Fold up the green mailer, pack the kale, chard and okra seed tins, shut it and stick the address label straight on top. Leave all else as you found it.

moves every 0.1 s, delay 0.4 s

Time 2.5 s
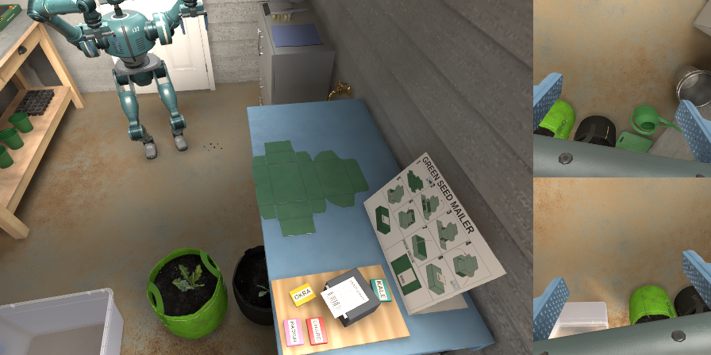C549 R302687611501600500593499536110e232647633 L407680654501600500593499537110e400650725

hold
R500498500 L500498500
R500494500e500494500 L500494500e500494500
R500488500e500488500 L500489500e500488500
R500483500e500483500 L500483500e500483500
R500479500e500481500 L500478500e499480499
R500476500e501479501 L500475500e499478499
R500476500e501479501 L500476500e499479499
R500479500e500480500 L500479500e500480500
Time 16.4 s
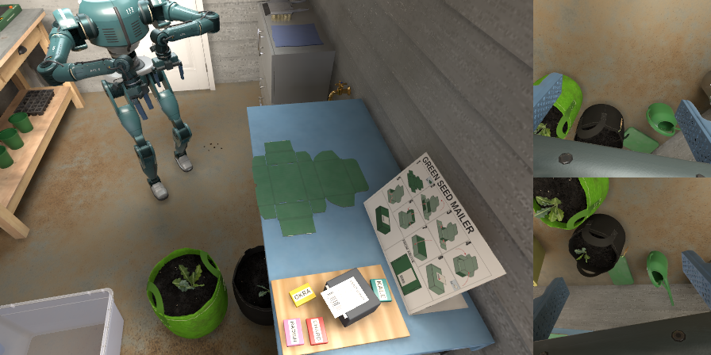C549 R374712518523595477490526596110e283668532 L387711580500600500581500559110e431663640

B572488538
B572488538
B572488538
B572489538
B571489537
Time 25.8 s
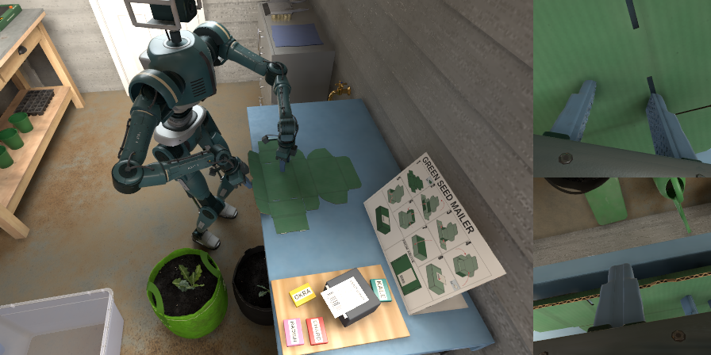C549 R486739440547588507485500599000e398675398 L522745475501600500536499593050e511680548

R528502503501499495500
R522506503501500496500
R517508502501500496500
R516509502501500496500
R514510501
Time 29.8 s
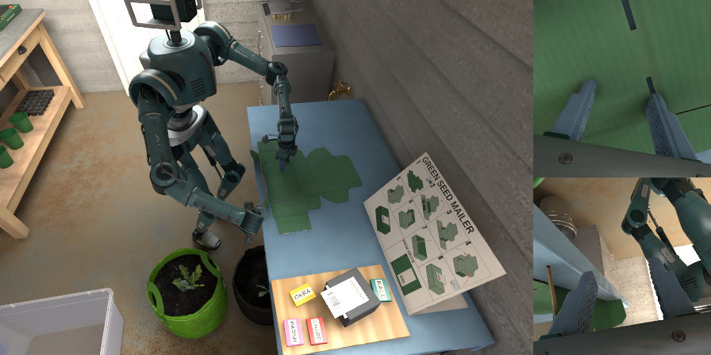C549 R483743415490570571401501485050e424684403 L522745475501600500536499593050e511680548

R521496508491500499500
R518497513487500498500
R513499516483500498500e485489489
R508500519483500497497e484488488
R504501521485500498500
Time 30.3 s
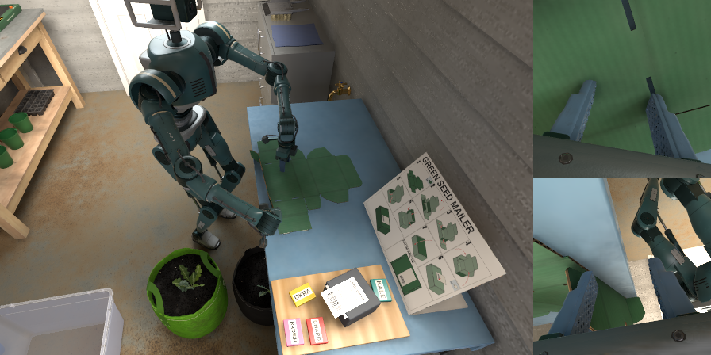C549 R496742411490572569401500485050e440683410 L522745475501600500536499593050e511680548

R500502521490500498492
R497503522495500499500
R496504522497500500493
R497504522498499500500
R498504516498499500466
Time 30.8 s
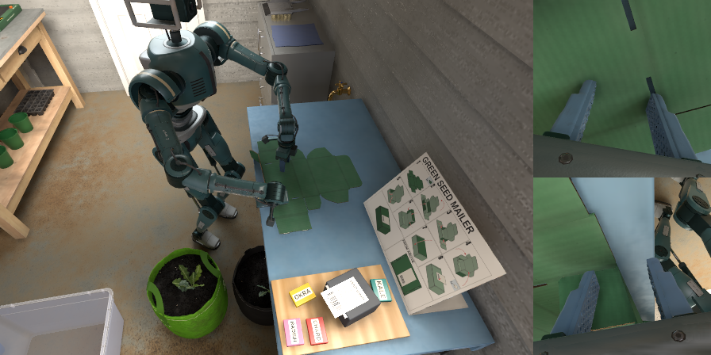C549 R503740421493590544401500485047e434678405 L522745475501600500536499593050e511679548

R499503507
hold
R500501499
hold
hold
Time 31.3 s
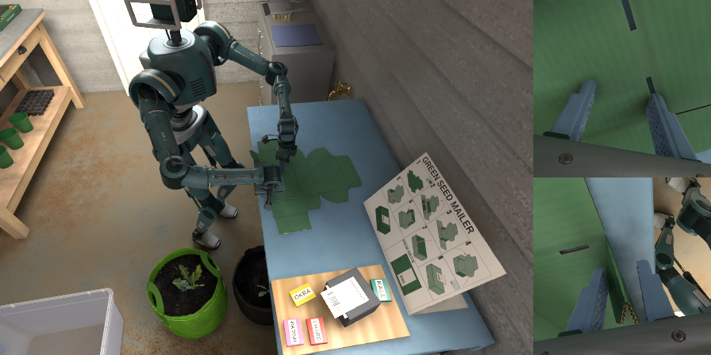C549 R501741432495593537401500485025e431678404 L522745475501600500536499593050e511679548

hold
hold
hold
hold
hold
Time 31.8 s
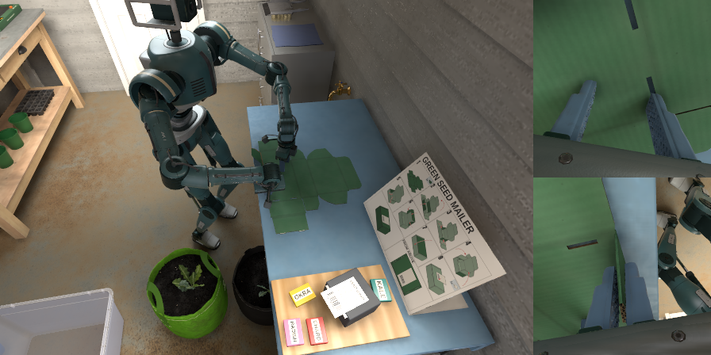C549 R502742433496593537401501486008e431678404 L522745475501600500537499593050e511679547

hold
L503489505
L506467509499497501500
L507455510495490501500e514480523
R500500499500500500500 L506458512492481501500e515481530
R500498499503501497500 L507467514488469501500
R500494500506501494500 L508473515484461501503
R500492500508501493500 L508474516482457502500
R500492500508501493500e488499496 L508475517482457502500
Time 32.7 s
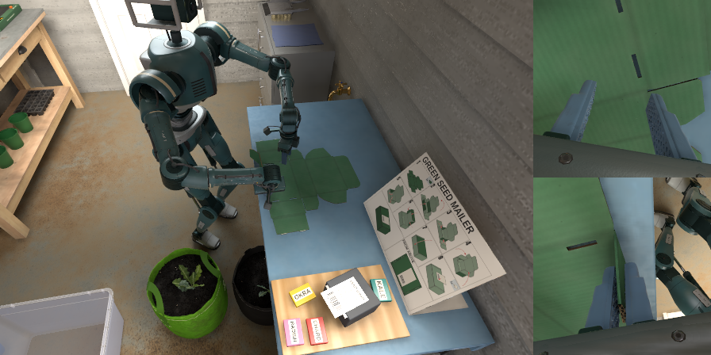C549 R501742432495593537401500485007e430678404 L523736477500600499533501594050e514674553

R500493500508501493500e487498496 L509476517483457502500
R500492500508501493500 L509477516484458504500
R500492500508501493500 L509480516484460507500
R500492501508501493500 L509484516483462511503
R500492500508501493500 L509490515483465517500e495509527
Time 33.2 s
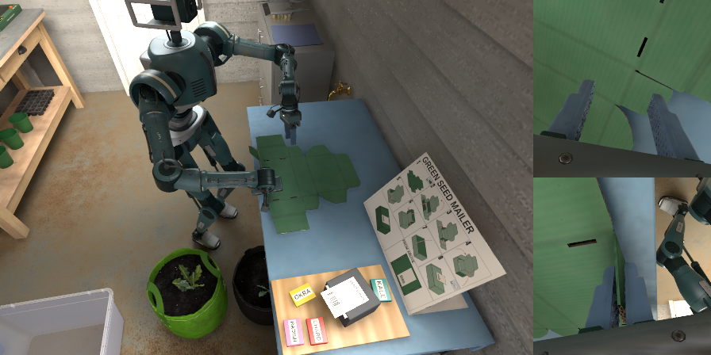C549 R501739432504589546401511487007e425679402 L528717487511595471462531587053e520672577

R500493500508501494500 L509495513483469520500e493513526
R500496500505501496500 L508498510484476521500e487535518
L507501507485482521500e479558505
L507504507485484522500e471569493
L509507508482483527500e462571485
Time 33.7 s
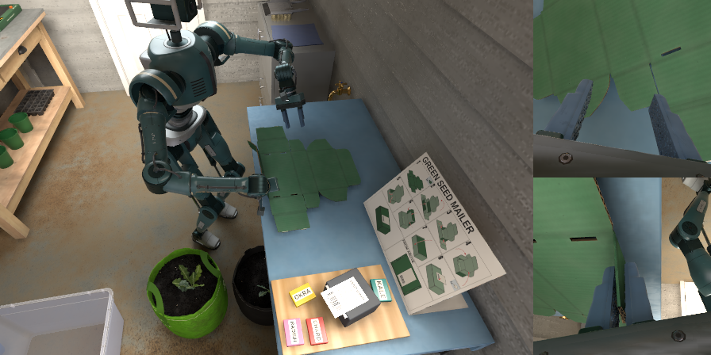C549 R501734432517580558404526491007e418679400 L532707496524586456411538525056e518676593

L511509509479482533500e452570474
L512509510477481535500e446563458
L512509509476481535500e444550442
L513510509476481535500e447532428
L512510509478483532500e457512423
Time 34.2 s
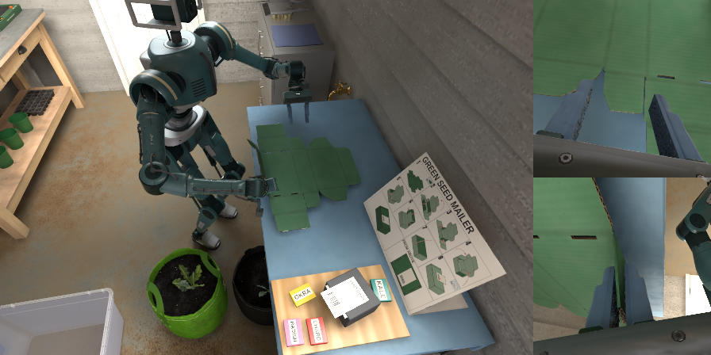C549 R501733432520576561405530493007e416680400 L536708500508576436402496483056e505705594

L506508504486490521500e475501447
L500503499496497508500e492498480
hold
hold
L500499499500500499500
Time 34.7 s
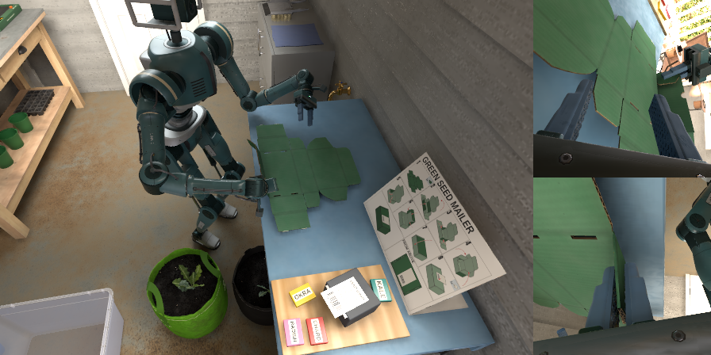C549 R501733432520576561405530493007e416679400 L542712506497544410432434470056e478727562

hold
L500500499
R499500501
hold
hold
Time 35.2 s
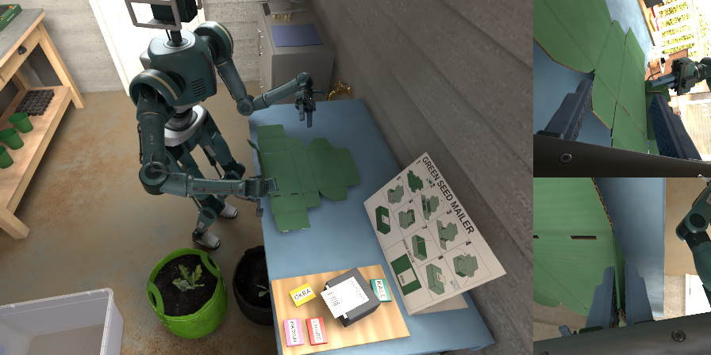C549 R501733432520576561405530493007e416679400 L543713506497536407442423472056e476726557

hold
R501497499 L493518502498500492512
R502495499 L486534502497499485500e466518513
R502494499 L489529491498499489500e474514514
R501494498 L497516478e491505508
L501511471e500500501
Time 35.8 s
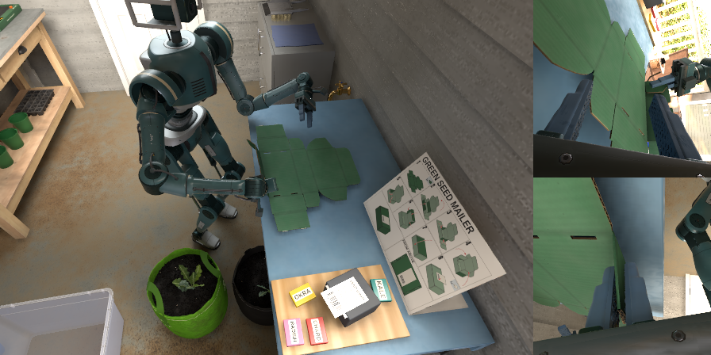C549 R501733432520576561405530493007e416679400 L543713506498536407442424472056e476726557

L501511470e501499497
L501510470e502499497
L500510471e504499499
L500509476e503498497
L501506481499500501477e502497494
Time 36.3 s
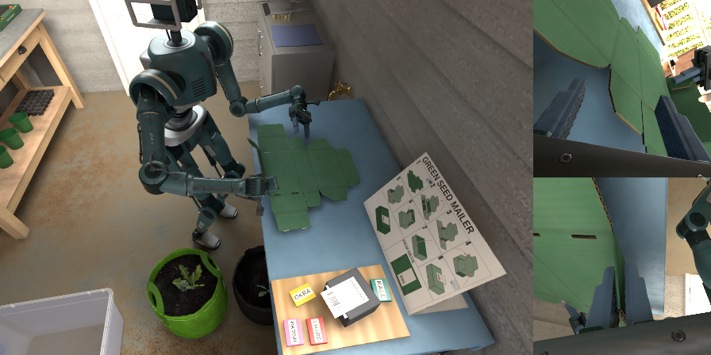C549 R502731432520576561405530493007e416679400 L539726498503534406432432473068e467731562

L500500488499499503500e502498497
L499496495499499504468e502500501
L498493499e501500501
L498491499500500500471e501500500
L496490497501501496500
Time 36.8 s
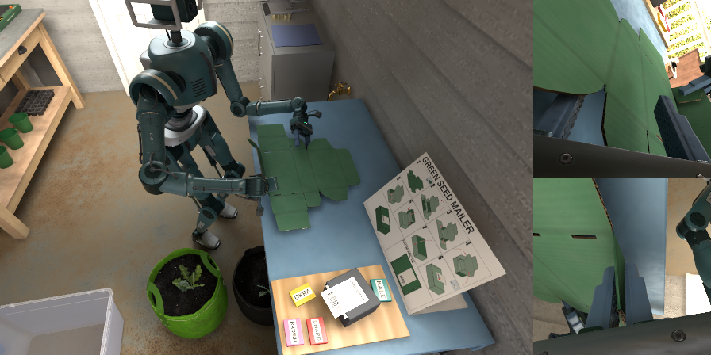C549 R502731432520576561405530493007e416679400 L540730485503534406432432473067e468730559

R501499502 L495489497501502493474
R502498506500502499500 L495490499502504492500
R501499511500503499500 L496492501502505490500
R499499515501505500500 L497493504502507489500
R499499518501506500500 L497493506502508487500
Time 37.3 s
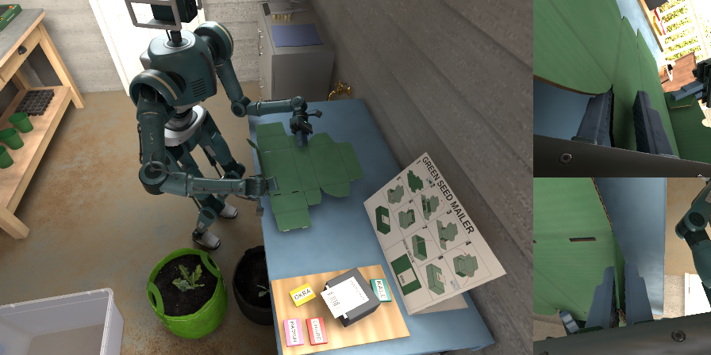C549 R501731431519577561405530493007e416679400 L539727483503533406433431473021e469730560

R501498521501506500500 L498495507503510481500
R501498523501506500500 L498497508503512475500
R501500526500507500500 L499500509501513473500
R501503527498508502500e503497500 L499503511499513474500
R501504528497508504500e507496500 L501507513498512479500
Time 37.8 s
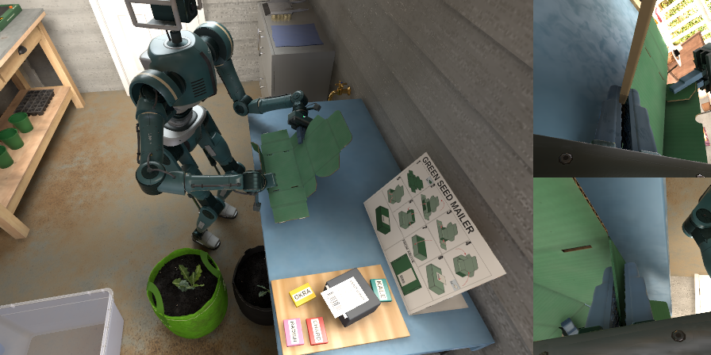C549 R501731437523577559404529499007e414679399 L537722484500535406419445480004e472730562

R501505528497508505500 L504511514497512483500
R501506529496508506500 L506512514496511490500
R501507528496507507500 L509513515496510496500
R501508528496507507500 L509514515496509499500
R502508527496507508500 L509514514495509499500
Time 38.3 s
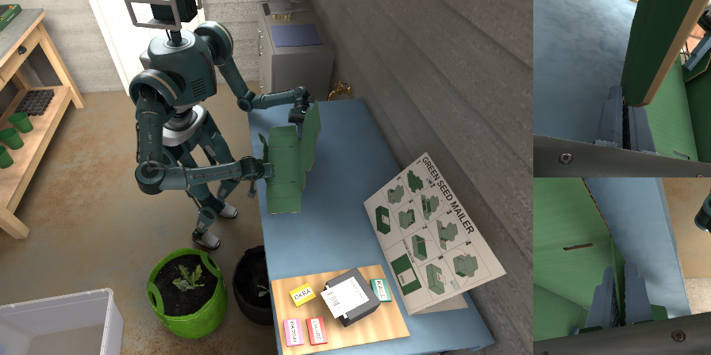C549 R501732449528580553404525512007e414678399 L538722491495536407401487501003e476729571

R502508525496506508500 L509513513495508499500
R502508524496506508500 L509512512496508499500
R501509522497505508500 L507511510494507500500
R502509519497504508500 L507510510494506500500
R502508516497503507500 L506509509495505500500
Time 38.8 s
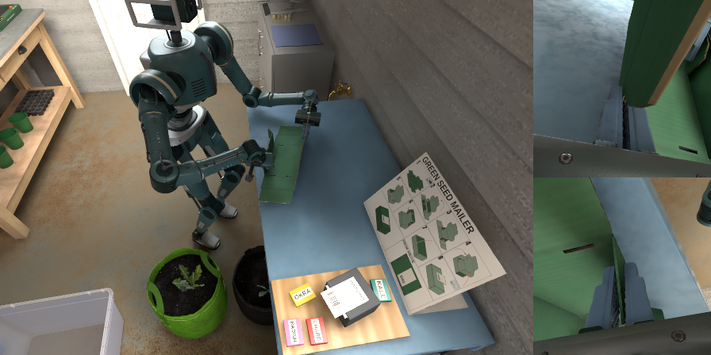C549 R501737464523587543404514525007e424679402 L542728500480529407402496520003e483726575

R501505513498502505500 L505509507497504500500
R500504508499501503500 L503510505498502500500
hold
hold
hold
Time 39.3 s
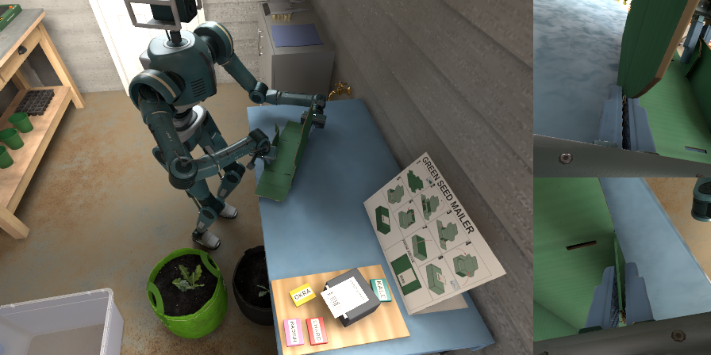C549 R502740474516592537406503533008e436682408 L546733505468523408405498532003e491721575

R502501500500500500500
hold
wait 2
R501501500500500500500
hold
hold
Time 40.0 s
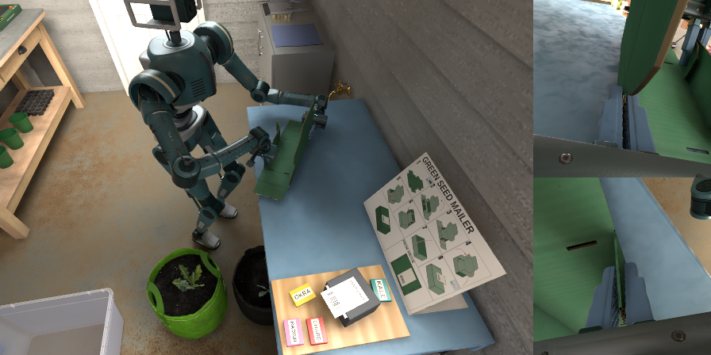C549 R502740477514592535407501536007e438682409 L547733506466520408406499535003e493720575

hold
R501501500
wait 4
R501501500500500500510
R501501500500500500507
hold
L501510502
R501500498500499501512
R499501493500498501500
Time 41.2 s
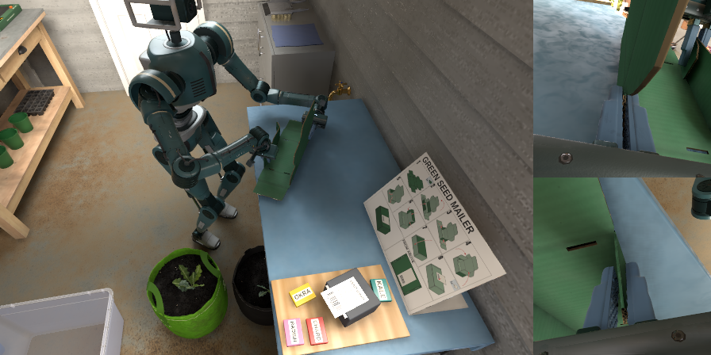C549 R502740477515593535407501537010e437682409 L547733506466519408406499535003e493720575

R496500486500499501521
R493498478
R492495473501501501509
R493494472503504503500
R497492473507511508489
R504490475514521515500
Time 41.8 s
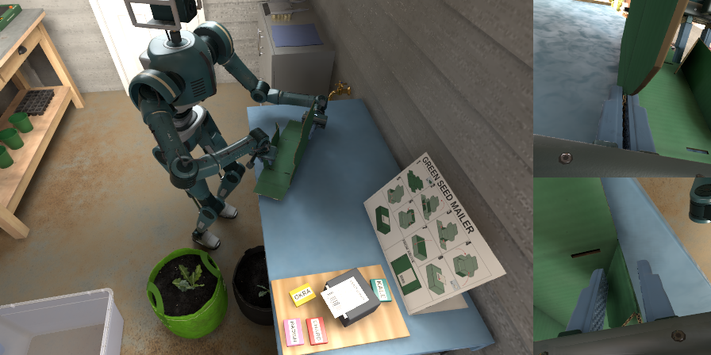C549 R501740473514593535406500535034e435681407 L547733506466519408406499535003e493720575

R509488476519529519482
R512488476522532521500
R515490478522532521489e498502500
R518492479522532522500e502502501
R522493480522532521495
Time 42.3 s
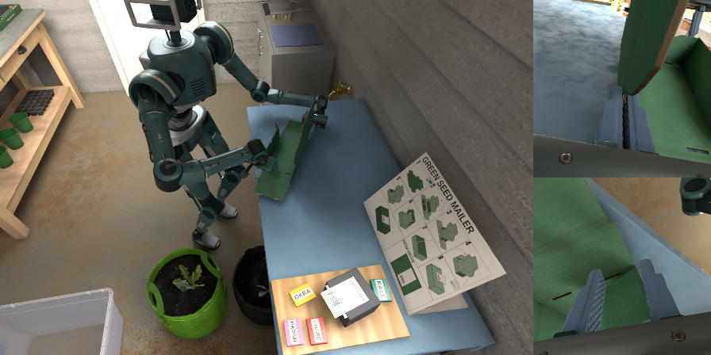C549 R498736459510589544415484550032e426679402 L547733506466519408406499535003e493720575

R524495480521532521500
R527497481520530520494
R530499482517526517500
R536502484512519512500
R542506486506510506500
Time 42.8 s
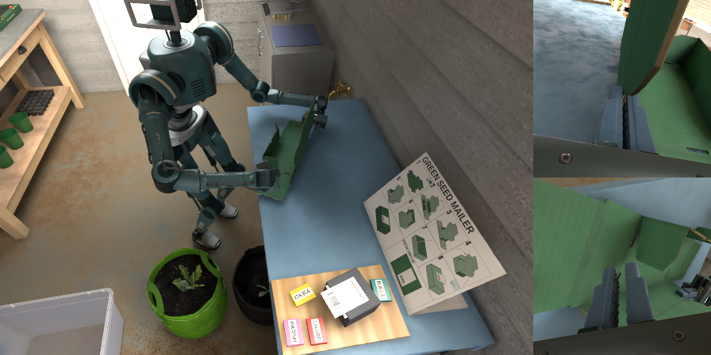C549 R505730447513571570466437570008e425681403 L547733506466519408406499535003e493720575

R541508494
R528511508
R515514518e515503511
R506516524
R497513525499502500500
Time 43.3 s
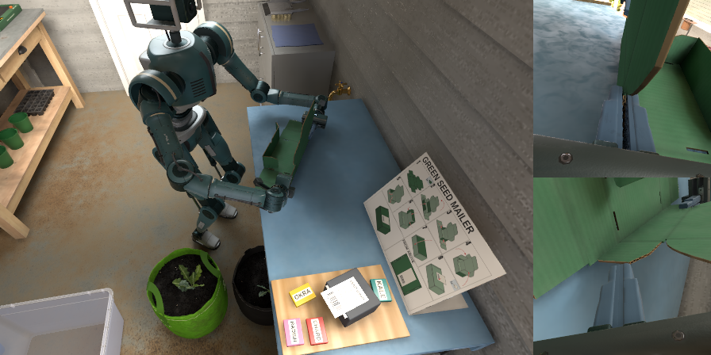C549 R524730437530553580519415549000e437686409 L547733507466519408406499535003e493720575

R486508516500508500500
R479503509500513500500
R478501510500516500500
R481500515500516500500
R486500521500513500500
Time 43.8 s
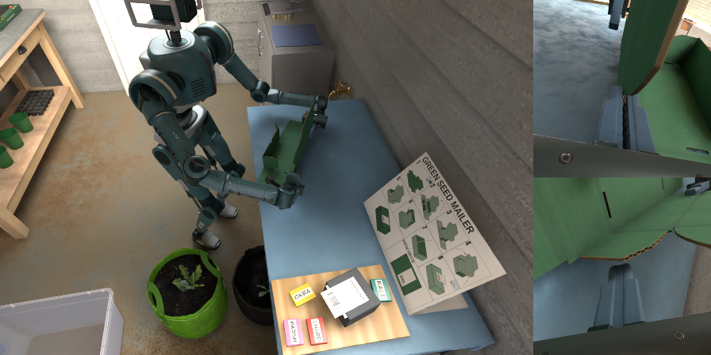C549 R531737446530553579520415550000e443688414 L547733506466519408406499535003e493720575

R492501524500510500500e487492493
R499501526501508500500e499493497
R506500526501508500500
R512500525500508501500
R518500520500507501500
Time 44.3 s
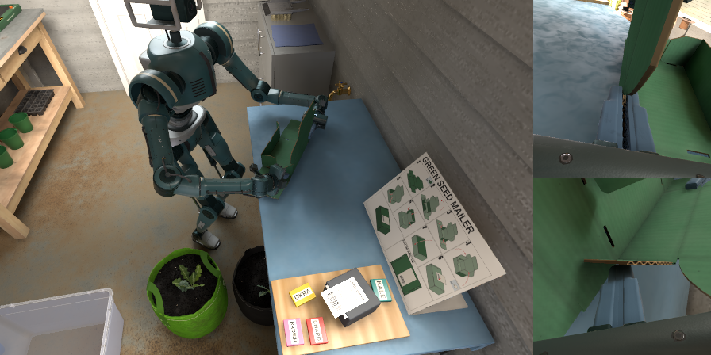C549 R521737452550553569531415543000e422688404 L547733507465519408407499536003e493719575

R522501513500506500500
R521501506500504500500
R512501501500502500500
R498501497500500500500
R483501489500497500500
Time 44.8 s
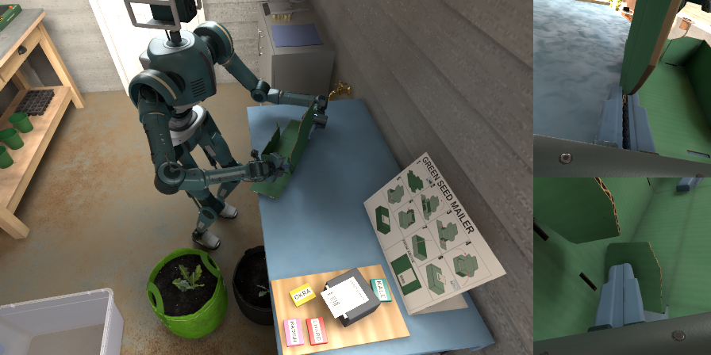C549 R523737465560553560538415537000e427683404 L547733507465519408407499536003e493719575

R474501478500494500500
R476501469499491500500
R479500464497488502500
R475499460494484504500e485492494 L501508502500500501500
R469498458491480506500e489484493 L501507503498500501500
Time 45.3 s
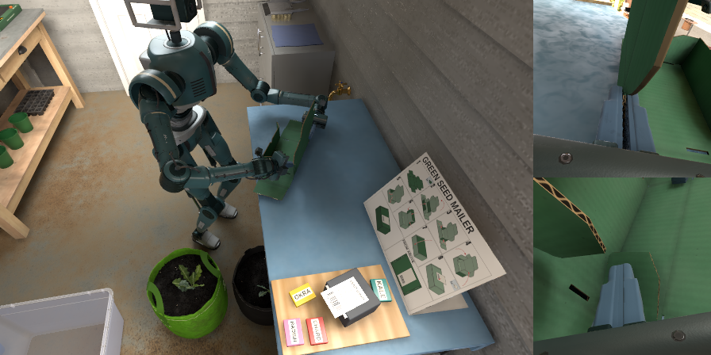C549 R526737466562553558539415536000e427683404 L547733507466519408406499535003e493720575

R466497456489479507500e493484494 L501506503496500501500
R468499456490482506500e495487495 L502505504495500502500
R473505454493487505500e495492497 L502504505495500502500
R481513461496493503500e498498499 L501503504496500502500
R490522478
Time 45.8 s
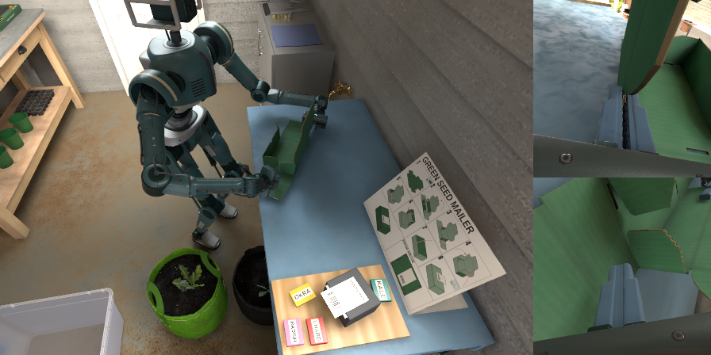C549 R510736445543561566532421552000e415682401 L547732507466518408406499535003e493719575

R497523493500499501500
R501513499
R501504500
hold
hold
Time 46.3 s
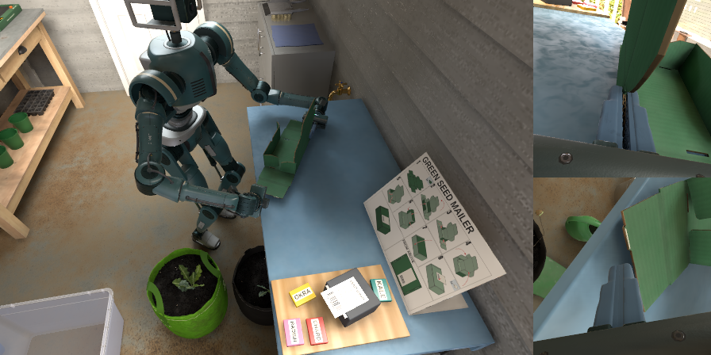C549 R497741425525571566524429566000e413679399 L548732508466512407406499535003e493719574

L500502502
R502500502 L500499502
R508499515
R513496528500499500500 L500499501
R512485528
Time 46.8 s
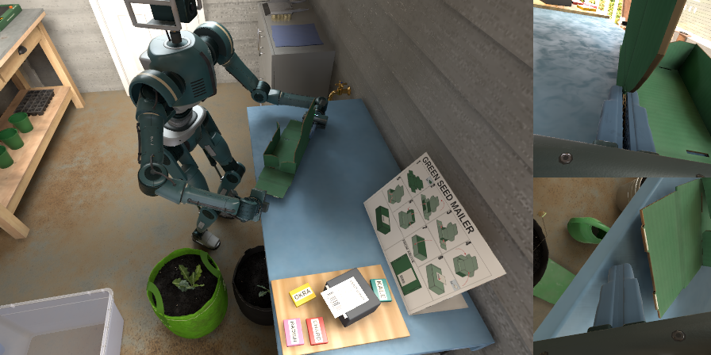C549 R497744425525570567525429566000e414681400 L548732508465511407406499535003e493719574

R508473521
R506467519 L499502498501500499500
R507468520500500500510 L499504497504500498500
R509470525 L499505497505500497500
R510475528500500500525e510489500 L499505497505500497500
